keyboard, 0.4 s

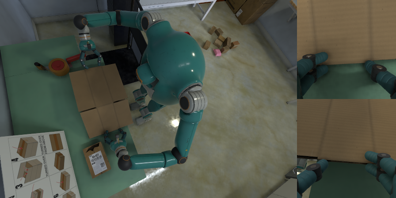R -187 804 491, 24 71 -67, -88 -13 -45, 60, tips 0 -39 145, 12 38 146, -12 39 147. L -30 908 96, -31 66 69, 94 12 30, 60, tips 0 39 146, 12 -38 147, -12 -38 147. Base. Camera 931, 19 92 33, 98 -21 0

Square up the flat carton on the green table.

R> d24 r44 s62 middle 0 -2 0 L> d2 r1 s5 i10 j4
